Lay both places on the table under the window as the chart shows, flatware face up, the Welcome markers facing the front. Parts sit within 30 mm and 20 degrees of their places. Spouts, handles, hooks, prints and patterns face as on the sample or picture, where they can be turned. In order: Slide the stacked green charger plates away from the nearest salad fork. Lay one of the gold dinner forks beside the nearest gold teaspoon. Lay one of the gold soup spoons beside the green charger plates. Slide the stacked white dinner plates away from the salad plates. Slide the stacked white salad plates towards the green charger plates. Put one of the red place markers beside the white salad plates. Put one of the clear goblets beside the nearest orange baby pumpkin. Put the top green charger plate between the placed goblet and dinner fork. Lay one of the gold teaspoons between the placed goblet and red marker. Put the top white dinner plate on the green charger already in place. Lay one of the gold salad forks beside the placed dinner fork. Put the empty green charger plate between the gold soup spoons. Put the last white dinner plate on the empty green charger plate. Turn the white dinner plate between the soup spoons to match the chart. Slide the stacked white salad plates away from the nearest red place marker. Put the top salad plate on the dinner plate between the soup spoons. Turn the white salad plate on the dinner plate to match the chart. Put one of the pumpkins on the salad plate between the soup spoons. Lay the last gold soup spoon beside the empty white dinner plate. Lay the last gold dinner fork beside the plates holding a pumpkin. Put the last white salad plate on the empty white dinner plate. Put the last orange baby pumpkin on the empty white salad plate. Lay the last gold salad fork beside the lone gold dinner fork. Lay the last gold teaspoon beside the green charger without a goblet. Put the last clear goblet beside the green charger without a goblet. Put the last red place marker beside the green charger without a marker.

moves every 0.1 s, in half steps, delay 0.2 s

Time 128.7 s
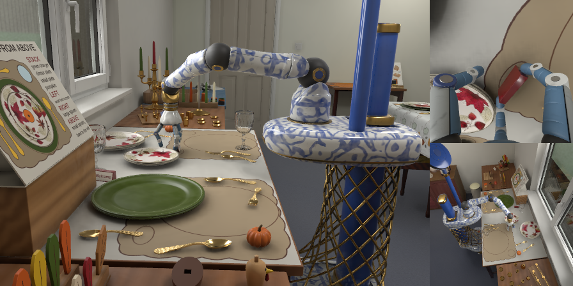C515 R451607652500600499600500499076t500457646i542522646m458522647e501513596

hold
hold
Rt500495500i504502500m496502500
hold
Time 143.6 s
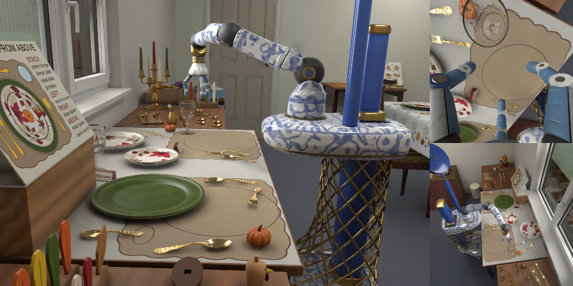C515 R476560720500600499599500483100t500442647i550529647m449529647e512492648

hold
hold
R500500497500498500500
R497504490500492497500
R494508478502480494500
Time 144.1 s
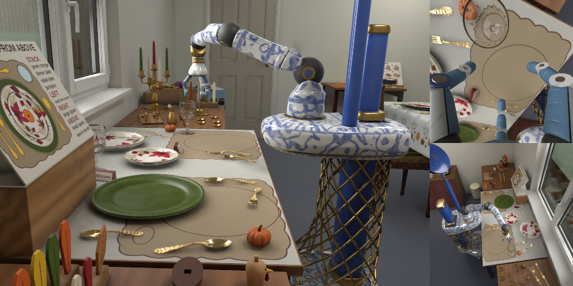C515 R476560720500600499599500483100t500442647i550529647m449529647e512492648

R490516463503464490500e494494471
R486520448501448486500e495490462
R482526433501430481500e492490453
R481530417500416476500e492488440
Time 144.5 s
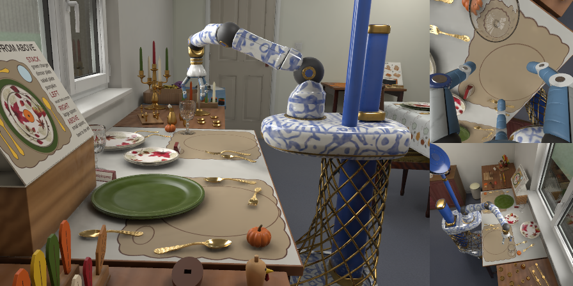C515 R475562715505600501600495502100t500442647i550529647m449529647e510491642

R478532400500400473500e493486428
R476532389496386468500e497486419
R475534378495370462500e502486412
R473532367493358458500e508484407
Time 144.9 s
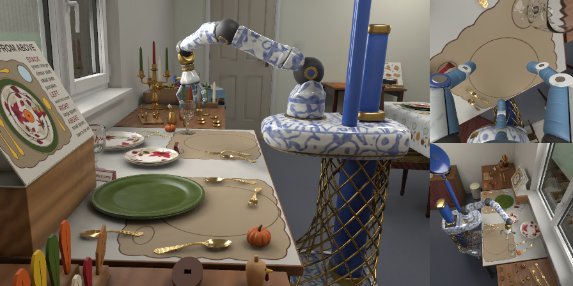C515 R471569697519598509577479561100t500442647i550529647m450529647e509489628

R471530356492344453500e517482401
R467526343491334447500e524480399
R466524332492326443500e534480399
R466522318496320438500e543478400
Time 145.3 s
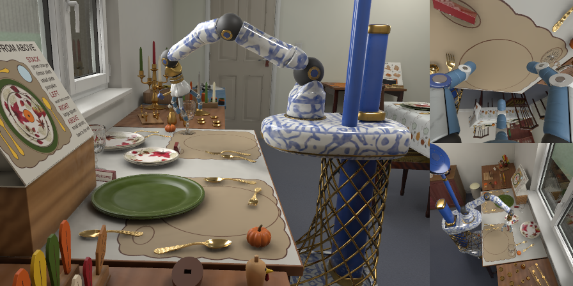C515 R466575669527591533477473594100t500442647i550529647m450529647e512485608

R470520303501316437500
R477518286505314435500
R492518272512316435500
R509518262519318440500
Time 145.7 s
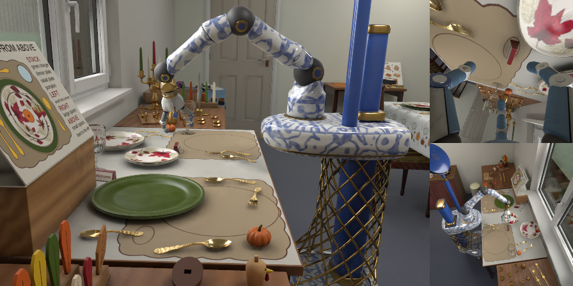C515 R458580631504583556400507498100t500442647i550529647m450529647e523480587

R529516257524322446500
R554514261528330454500
R575512273530342462500
R591508292529356469500
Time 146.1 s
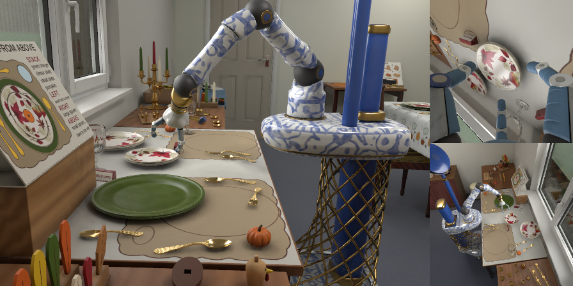C515 R461583581465580549483546413100t500442647i550529647m450529647e537476573

R601506319528370478500
R603504347523388485500
R595504379520408490500
R578502409515428493500
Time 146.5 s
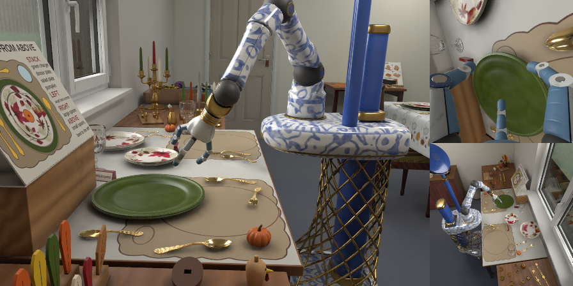C515 R480585538445581519568557454100t500442647i550529647m450529647e549472566

R557500438510450497500
R533500467504474498500
R513500489501490498500
hold
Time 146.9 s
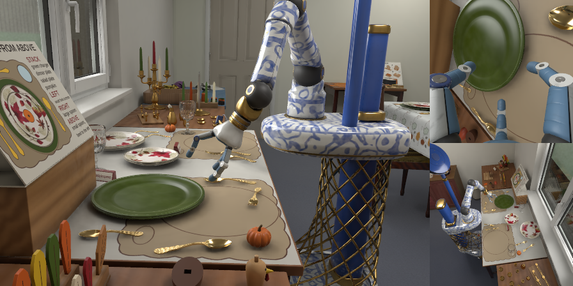C515 R495585520443582501582557497100t500442647i550529647m450529647e555471564

hold
hold
hold
R499500502
R498500503
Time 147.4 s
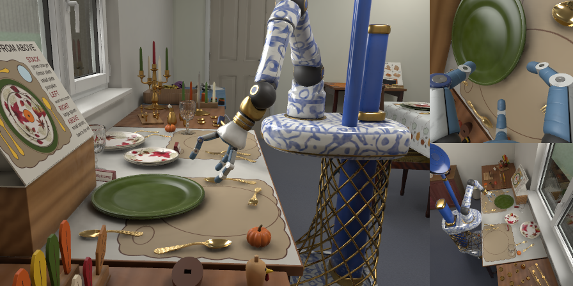C515 R495585519444583500583556498100t500442647i550529647m450529647e554471565

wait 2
R500498500
Rt500502500
R500508500t500508500i495497500m505497500
R501524498t500513500i490494500m509494500
R501542498502500501500t500510500i490494500m510494500
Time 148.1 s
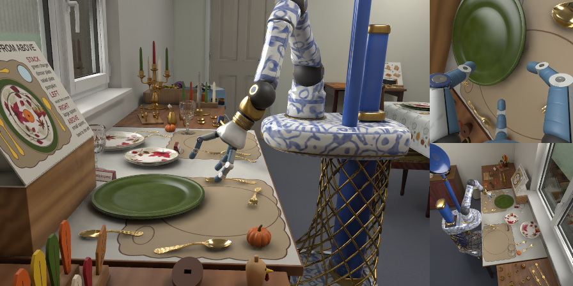C515 R495585520444583500583556498099t500443647i550529647m450529647e554471564

R500552500t500506500i490494500m510494500
R500552500t500508500i490494500m510494500
R503542500t500511500i490494500m510494500
R500526500t500512500i489494500m511494500
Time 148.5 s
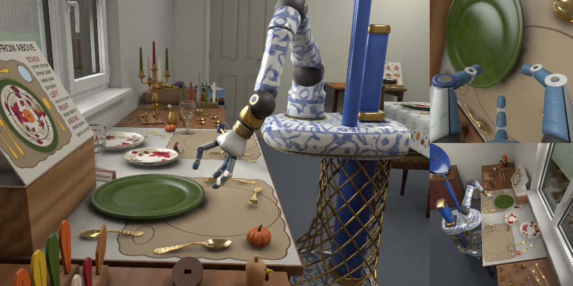C515 R495594519443582501582557499073t500455647i538522647m461522647e554478559

R500510500t500512500i489494500m511494500
Rt500512500i489494500m511494500
Rt500504500i498499499m503498499
Rt500508497i489493495m511493495
